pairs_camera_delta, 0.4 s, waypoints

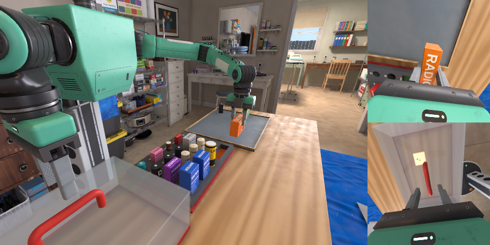R -200 98 286, 2 92 39, -85 -20 50, 46. L 245 -4 795, 1 92 39, 84 20 -50, 36. Camera 608, -1 -92 -39

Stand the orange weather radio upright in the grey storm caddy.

R: position x=+0 y=+0 z=+0 grip=+1 | L: position x=-79 y=+44 z=-85 rotation rx=-0.1 ry=+0.0 rz=+0.2 grip=-5
